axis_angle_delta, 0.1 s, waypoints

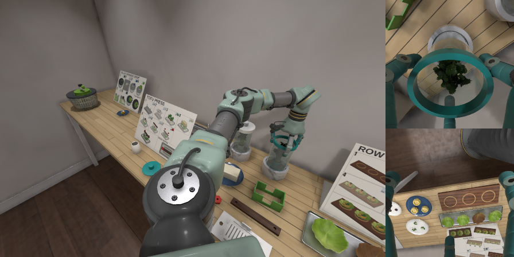R 373 -256 1303, 0 0 -100, 0 100 0, 142, tips 0 -82 147, 71 41 147, -71 41 147. L 539 541 1033, 0 0 -100, -48 88 0, 87, tips 0 53 147, 44 -26 147, -43 -25 147. Base. Head 80 34. Camera 40 88 1496, 14 81 -56, 99 -17 0

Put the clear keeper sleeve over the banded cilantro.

right position: 0.1 0.0 0.0
left position: 0.0 0.0 -0.1; rotation: 0.64 0.77 -0.06 0.5; gripper: 8.8; thumb: 0.0 0.2 0.0; index: 0.1 -0.1 0.0; middle: -0.1 -0.1 0.0
base: 0.0 0.0 0.0
head: -0.1 0.0
